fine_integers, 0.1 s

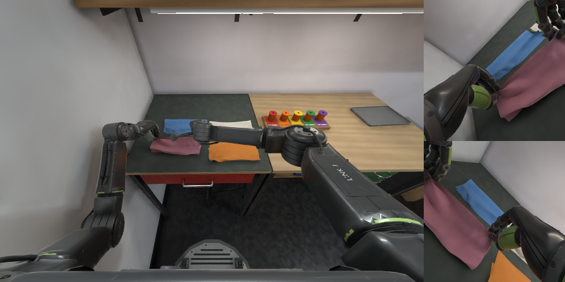R 592 78 883, 20 4 -98, 95 24 20, 0, tips 15 40 124, 21 54 126, 4 55 125, -13 48 122, -27 50 110. L 587 273 883, 18 -5 -98, -95 23 -19, 1, tips 16 -41 123, 21 -57 124, 4 -57 125, -13 -52 122, -28 -54 109. Base. Head 0 49. Camera 102 1 1414, 66 0 -75, 0 -100 0
59193,7828,88326,18475,23684,2359,0,1471,3953,12370,2077,5377,12558,419,5472,12517,-1270,4840,12188,-2749,5014,10957,58687,27313,88298,-18672,23719,-2339,88,1602,-4104,12270,2149,-5657,12448,371,-5726,12518,-1266,-5210,12189,-2770,-5385,10948,0,0,0,-10,8498

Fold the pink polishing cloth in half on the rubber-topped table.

59194,7841,88302,18471,23701,2340,0,1625,5222,11930,2015,4534,12243,410,5089,12357,-1269,4920,12186,-2738,5074,10954,58710,27320,88281,-18674,23729,-2335,0,1607,-5068,11890,2099,-5060,12238,430,-5336,12410,-1266,-5202,12190,-2759,-5427,10949,-3,2,0,-16,8497
